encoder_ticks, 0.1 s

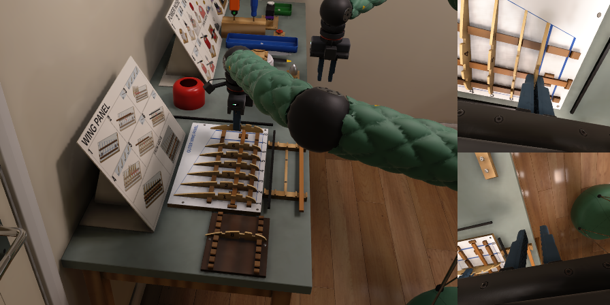R joints 117 56 -110 120 -76 85 -41, 658 -260 168, 0 1 -100, -98 -21 0, 21. L joints 105 14 -113 79 108 -74 71, 874 -61 65, 0 0 -100, 20 -98 -1, 3. Torso joints 502. Camera 536 1076 878, 24 -75 -61, -95 -32 2
3374,2690,802,3413,1178,3015,1577,21,3246,2207,760,2948,3282,1202,2860,3,502

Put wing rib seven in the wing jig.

3375,2690,802,3413,1178,3015,1578,21,3230,2192,758,2933,3273,1213,2862,0,502
